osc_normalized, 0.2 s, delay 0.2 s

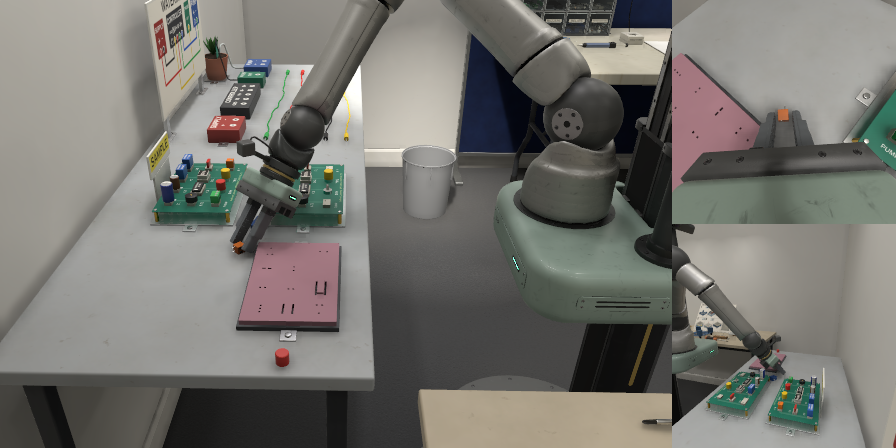R 591 33 17, 45 45 -77, 71 -70 0, 24. Base. Camera 409 906 559, 2 -87 -50, -100 -2 0

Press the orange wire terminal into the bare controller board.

[0.000, 0.000, 0.000, 0.006, -0.003, 0.000, 0.91, 0.000, 0.000, 0.000]
